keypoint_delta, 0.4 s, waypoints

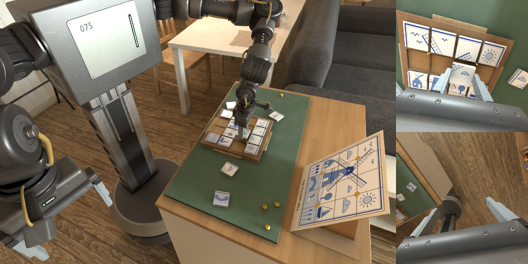R -238 371 168, 0 100 0, -66 0 -75, 110. L 143 659 670, 0 100 0, -45 0 -90, 49. Base. Camera 724, -5 70 72, 100 7 0

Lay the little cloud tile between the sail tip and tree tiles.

R500500500 L499501499507499508496500489 B500500500
